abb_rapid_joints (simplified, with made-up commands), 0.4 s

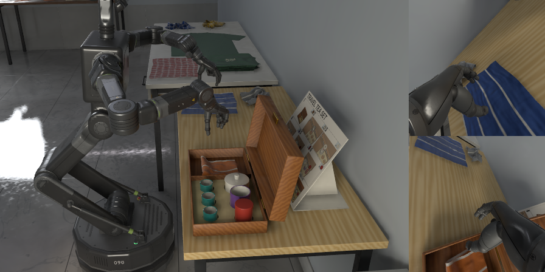R joints 60 73 -54 110 93 -60 -19, 450 -293 126, 0 0 -100, 65 76 0, 64, tips 15 7 125, 23 87 125, 7 86 126, -10 41 66, -21 39 59. L joints 81 64 -79 123 55 -69 54, 466 227 132, 0 1 -100, -99 17 0, 68, tips 15 -5 125, 24 -88 126, 6 -88 125, -10 -40 66, -21 -39 60. Torso joints 251. Base. Camera 316 -1826 870, 5 89 -45, 100 -7 -1
T_ROB_R: MoveAbsJ [60.1,73.0,-54.4,109.8,93.1,-60.0,-18.7], v10, fine, tool0;
T_ROB_R: g_MoveTo 64.2;
T_ROB_R: Set_thumb [14.5,7.3,124.7];
T_ROB_R: Set_index [23.5,86.5,125.4];
T_ROB_R: Set_middle [6.6,86.4,125.5];
T_ROB_R: Set_ring [-9.9,40.5,65.7];
T_ROB_R: Set_little [-21.5,39.4,59.2];
T_ROB_L: MoveAbsJ [81.4,63.6,-78.9,123.3,55.4,-69.3,54.0], v10, fine, tool0;
T_ROB_L: g_MoveTo 68.4;
T_ROB_L: Set_thumb [14.7,-5.0,124.6];
T_ROB_L: Set_index [23.7,-88.5,125.6];
T_ROB_L: Set_middle [6.4,-88.3,125.4];
T_ROB_L: Set_ring [-9.7,-40.0,65.9];
T_ROB_L: Set_little [-21.0,-39.5,59.7];
Set_torso [251.2];
Set_base [0.0,0.0,0.0];

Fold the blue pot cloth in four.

T_ROB_R: MoveAbsJ [61.9,67.1,-56.2,118.1,75.7,-61.7,8.2], v150, fine, tool0;
T_ROB_R: g_MoveTo 67.0;
T_ROB_R: Set_thumb [14.5,6.5,124.7];
T_ROB_R: Set_index [23.5,87.3,125.4];
T_ROB_R: Set_middle [6.6,88.1,125.6];
T_ROB_R: Set_ring [-9.9,40.5,65.6];
T_ROB_R: Set_little [-21.3,38.7,58.8];
T_ROB_L: g_MoveTo 68.8;
T_ROB_L: Set_thumb [14.8,-4.7,124.6];
T_ROB_L: Set_index [23.7,-88.7,125.6];
T_ROB_L: Set_middle [6.4,-88.5,125.4];
T_ROB_L: Set_little [-20.8,-39.5,59.8];
Set_base [0.0,-0.2,0.0];
